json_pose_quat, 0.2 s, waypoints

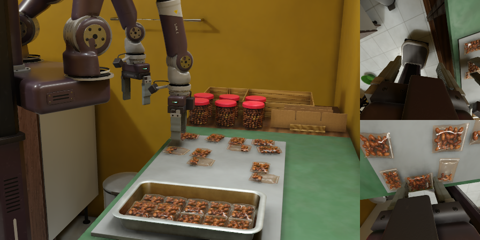R 332 -257 849, -1 0 -100, -85 -53 0, 65. L 349 -32 919, 0 0 -100, 0 -100 0, 94. Base. Camera -606 -1205 1248, 68 68 -26, 71 -70 1
{"right": {"position": [0.332, -0.257, 0.849], "rotation": [0.001, 0.873, -0.487, -0.003], "gripper": 0.065}, "left": {"position": [0.349, -0.032, 0.919], "rotation": [0.001, -1.000, 0.000, 0.001], "gripper": 0.094}, "base": [0.000, 0.000, 0.000]}

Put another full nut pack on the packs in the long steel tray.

{"right": {"position": [0.319, -0.272, 0.879], "rotation": [0.002, 0.873, -0.488, -0.005], "gripper": 0.056}, "left": {"position": [0.349, -0.031, 0.919], "rotation": [0.000, -1.000, 0.000, 0.000]}}
